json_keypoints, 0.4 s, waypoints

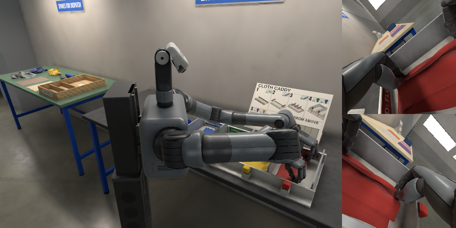R 595 -35 49, 14 -13 -98, 75 -64 19, 0, tips 17 42 122, 24 55 125, 6 51 125, -13 48 121. L 723 102 49, 15 -13 -98, -73 65 -20, 0, tips 17 -39 122, 24 -53 125, 6 -52 123, -13 -48 121. Base. Camera 78 -785 728, -1 90 -43, 100 -1 -4
{"right": {"points": [577.5, -20.1, 167.1, 587.1, -29.1, 47.4, 602.1, -41.8, 51.2], "thumb": [17.2, 42.4, 122.2], "index": [24.2, 55.4, 124.7], "middle": [5.6, 51.3, 125.1], "ring": [-12.7, 48.1, 120.9]}, "left": {"points": [705.4, 117.2, 166.7, 716.1, 108.1, 47.1, 730.7, 95.0, 51.1], "thumb": [16.7, -39.0, 122.5], "index": [24.0, -52.7, 125.2], "middle": [5.6, -51.6, 123.3], "ring": [-12.6, -47.9, 121.3]}, "base": [0.0, 0.0, 0.000]}

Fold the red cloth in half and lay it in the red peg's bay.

{"right": {"points": [572.7, -13.9, 183.2, 577.2, -18.8, 62.9, 592.2, -31.9, 65.7], "thumb": [18.7, 57.1, 116.1], "index": [23.3, 46.0, 120.9], "middle": [5.6, 45.5, 121.8], "ring": [-12.9, 49.4, 120.9]}, "left": {"points": [702.3, 121.5, 179.8, 708.1, 116.3, 59.6, 722.8, 103.0, 62.6], "thumb": [19.3, -55.3, 116.5], "index": [23.0, -39.1, 119.4], "middle": [5.6, -48.3, 121.6], "ring": [-12.8, -48.4, 121.3]}}
